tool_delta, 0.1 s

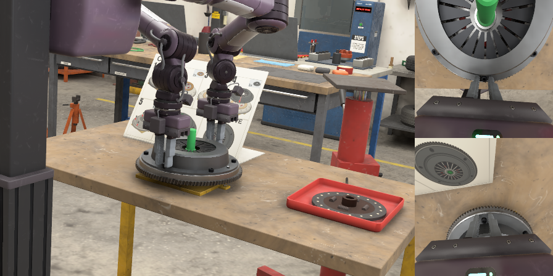R 57 423 1621, 0 100 0, 81 0 -58, 20. L -70 423 1415, 0 100 0, 82 0 -58, 20. Base. Camera 1296, 2 24 97, 100 -9 0

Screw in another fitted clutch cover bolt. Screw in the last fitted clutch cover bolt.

R499498500500500446500 L500502500500500446500 B500500500
